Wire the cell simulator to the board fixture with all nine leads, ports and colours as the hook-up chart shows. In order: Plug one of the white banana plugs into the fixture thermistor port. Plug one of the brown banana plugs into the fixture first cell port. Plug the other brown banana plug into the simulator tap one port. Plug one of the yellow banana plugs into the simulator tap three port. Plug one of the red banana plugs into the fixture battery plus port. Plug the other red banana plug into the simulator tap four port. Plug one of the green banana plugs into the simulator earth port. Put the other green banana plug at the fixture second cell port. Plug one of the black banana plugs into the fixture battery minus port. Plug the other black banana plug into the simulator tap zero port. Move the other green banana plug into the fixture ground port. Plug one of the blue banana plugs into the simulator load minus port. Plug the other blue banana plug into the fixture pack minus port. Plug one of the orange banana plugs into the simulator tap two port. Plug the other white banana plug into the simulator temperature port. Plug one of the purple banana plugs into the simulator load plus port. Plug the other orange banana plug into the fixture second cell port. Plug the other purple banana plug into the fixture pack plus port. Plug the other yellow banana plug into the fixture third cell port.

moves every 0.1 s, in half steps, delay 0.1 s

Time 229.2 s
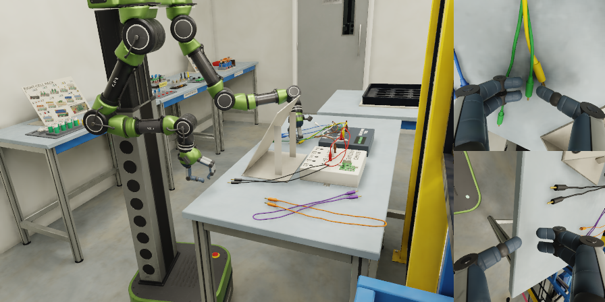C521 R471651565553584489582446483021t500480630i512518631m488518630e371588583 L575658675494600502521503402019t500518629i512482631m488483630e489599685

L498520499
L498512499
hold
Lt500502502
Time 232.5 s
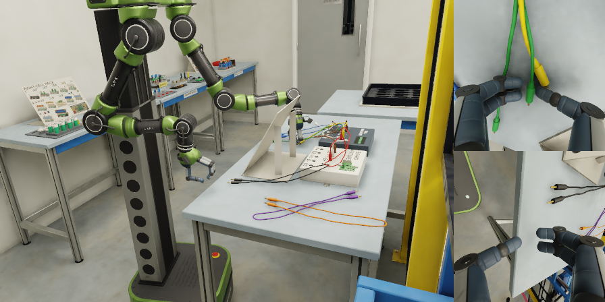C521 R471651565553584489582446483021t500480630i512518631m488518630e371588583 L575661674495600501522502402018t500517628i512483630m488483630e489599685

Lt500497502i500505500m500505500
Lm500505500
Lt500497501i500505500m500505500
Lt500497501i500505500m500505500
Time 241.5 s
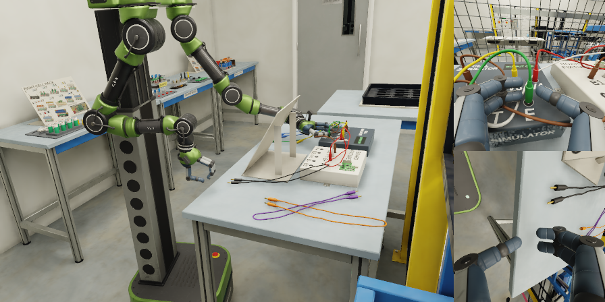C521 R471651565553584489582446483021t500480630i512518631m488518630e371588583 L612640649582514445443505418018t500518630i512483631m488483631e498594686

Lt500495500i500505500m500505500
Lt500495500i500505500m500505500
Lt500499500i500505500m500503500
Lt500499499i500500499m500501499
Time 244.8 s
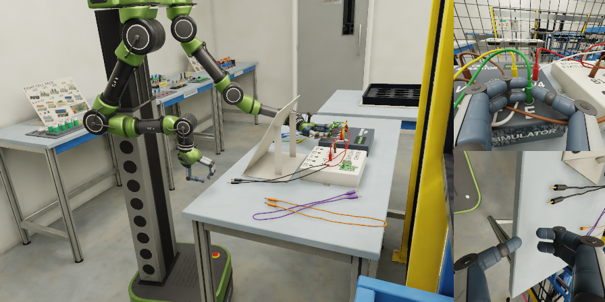C521 R471651565553584489582446483021t500480630i512518631m488518630e371588583 L612641649582512444444506418003t500510628i512490630m488489630e499593687

Lt500500499i500500498m500500498
L496498501t500508502i500493500m500493500
L485490506497498503500t500509502i500492500m500492500
L474478514493496508500t500509502i500492501m500493501
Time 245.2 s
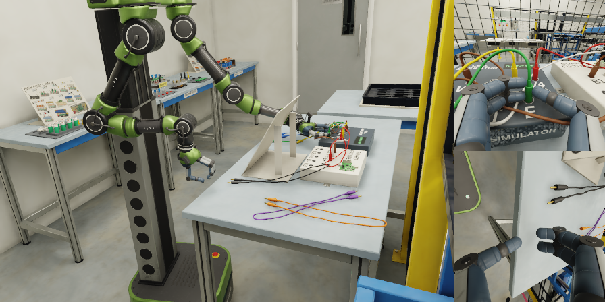C521 R471651565553584489582446483021t500480630i512518631m488518630e371588583 L611641649582512444444506418011t500514628i512486630m488486630e500593687

L457460526487490519500t500504501i500497501
L445444536484486528500t500501500i500499500m500499500
L437430548490480535500t500499500i500501500
L434424558500478538500m500501500
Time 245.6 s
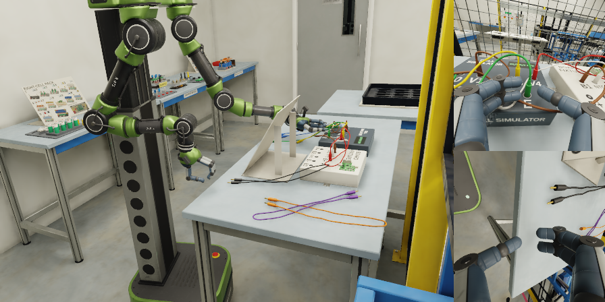C521 R471651565553584489582446483021t500480630i512518631m488518630e371588583 L605635654584519449449493414022t500520630i512481631m488481631e487600686

L438428564516474541500
L444436565528472543500
L451448564532470549500
L456458561533466553500
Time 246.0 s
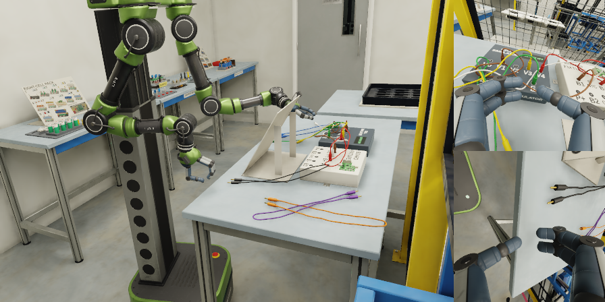C521 R471651565553584489582446483021t500480630i512518631m488518630e371588583 L594624665582544464465491407020t500519630i512482631m488482631e471605685

L461470559528464556500
L464478555522466552500
L468484550515472543500
L471488543509480530500
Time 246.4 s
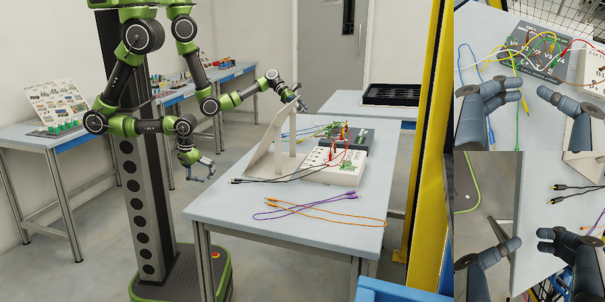C521 R471651565553584489582446483021t500480630i512518631m488518630e371588583 L587619675568572489486498401020t500519630i512482631m488482631e470605685

L480492529505488516500
hold
L497498503501498503500
hold
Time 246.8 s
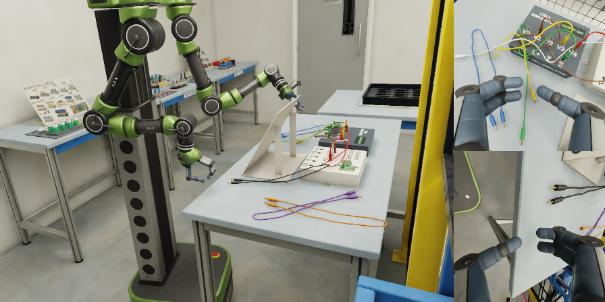C521 R471651565553584489582446483021t500480630i512518631m488518630e371588583 L584618680561579496493500400020t500519630i512482631m488482631e472605686

hold
Rt500498500i500502500m500502500 L516504495502502501500
L527514490504506499500
L498534482511516499500
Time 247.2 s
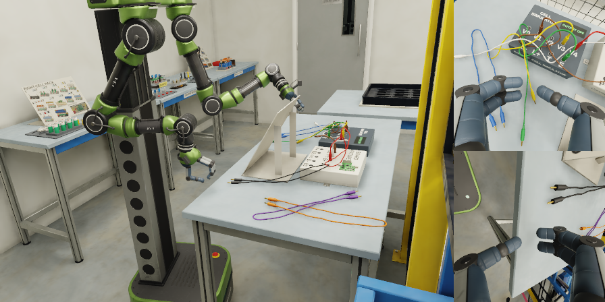C521 R471651565553584489582446483022t500479630i512519631m488519630e371588583 L585619680561579496493501400020t500519630i512482631m488482631e472605686

L450554479517526499500
L407562481524536498500
R497498501 L385556484528544497500
R508490515501500498500 L379548489530548498500
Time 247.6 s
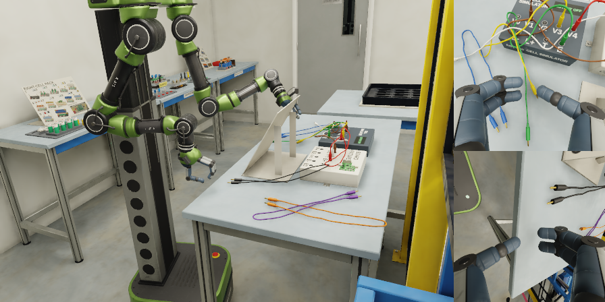C521 R471651565553584489582446483025t500478630i512520631m488520630e371588583 L577628676561579495477512403020t500519630i512482631m488482631e468606684

R521482532501502498500 L381544489532552498500
R537478553499510496500 L387542491534552499500
R548480569500516494500 L389540492536554500500
R560482586503524491500 L388536494536554500500
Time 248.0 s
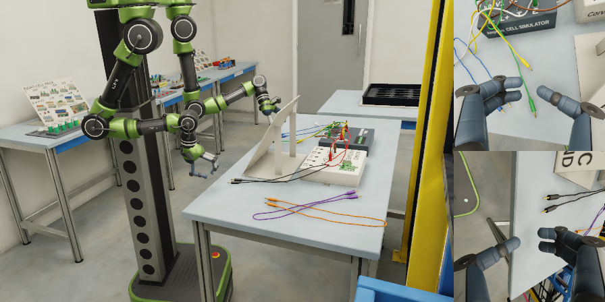C521 R475648571554583487581444481025t500478630i512520631m488520630e372590573 L557635675560579492450530419020t500519630i512482631m488482631e452608682

R566484598504530489500 L388534494536554500500
R572484611507538485500 L387532496536554500500
R576484619511544485500 L387530497536554500500
R577484621515548486500 L386528499536554500500
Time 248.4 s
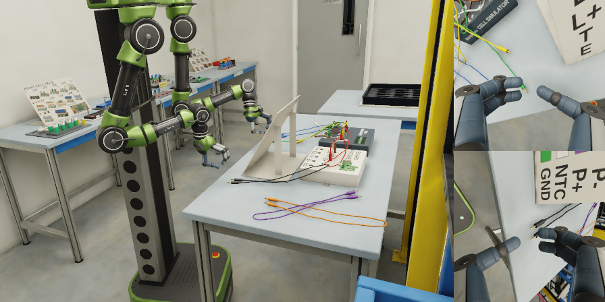C521 R487646588557579478571439465025t500478630i512520631m488520630e389598555 L538642673558581490428546448020t500519630i512482631m488482631e436607680

R578486619517552487500 L384528499536554500500
R577488617520554490500 L380526497534552499500
R576488612524556491500 L376526498532550498500
R577488610529556495500 L375522500530546500500
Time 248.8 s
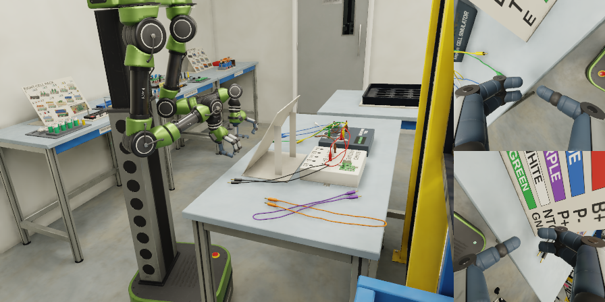C521 R501643609554578468551439439025t500478630i512520631m488520630e411606560 L517646673555583489417553484020t500519630i512482631m488482631e418603681

R575490608530556498500 L377520501528540499500
R575492608534554501500 L392514501522532499500
R574492605535554503500 L411510501515524499500
R575492604535554508500 L444504502508514501500
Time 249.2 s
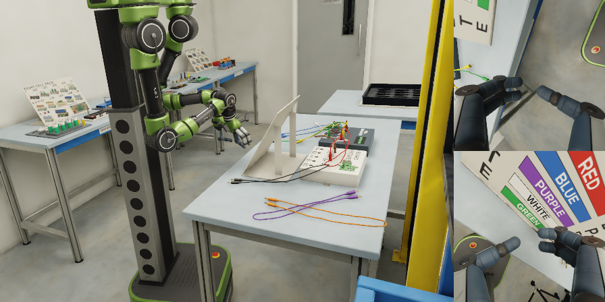C521 R514642628544583466526452416025t500478630i512520631m488520630e429608575 L497650673553584489417554512020t500519630i512482631m488482631e398593688

R575494602536552512500
R577496602537550515500
R579498603538548517500
R578498605539546522500
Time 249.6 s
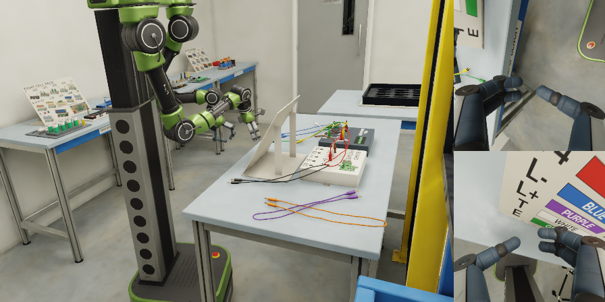C521 R527642646527592473500472404025t500478630i512520631m488520630e445605588 L492650673553584489417554517020t500519630i512482631m488482631e393589693

R578500605538544524500
R580504607536542525500
R581508610534538524500
R577514602528532522500
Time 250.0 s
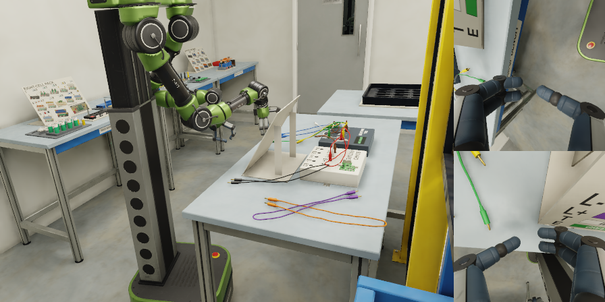C521 R540642665508599488476490403025t500478630i512520631m488520630e462597600 L492650673553584489417554516020t500519630i512482631m488482631e393589693

R568520591523524518500
R549526567517516512500
R529528544511510506500
R513522519
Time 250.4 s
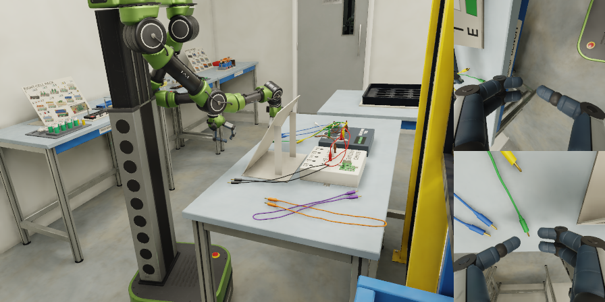C521 R551646681495600501463499407025t500478630i512520631m488520630e478584611 L493650673553584489417554516020t500519630i512482631m488482631e393589693

hold
hold
hold
hold
